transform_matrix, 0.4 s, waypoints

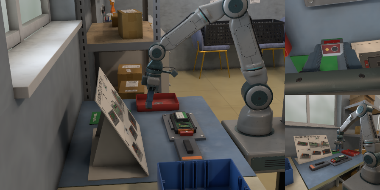R 506 -67 908, 17 -1 -99, 4 100 0, 39. Base. Camera 646 1450 1432, -7 -95 -31, -100 8 -3
matrix: -0.984 0.044 0.172 0.506 0.043 0.999 -0.006 -0.067 -0.172 0.002 -0.985 0.908; gripper: 0.039
base: 0.000 0.000 0.000

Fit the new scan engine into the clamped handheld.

matrix: -0.705 0.699 0.123 0.443 0.689 0.716 -0.115 -0.007 -0.168 0.004 -0.986 0.908; gripper: 0.000
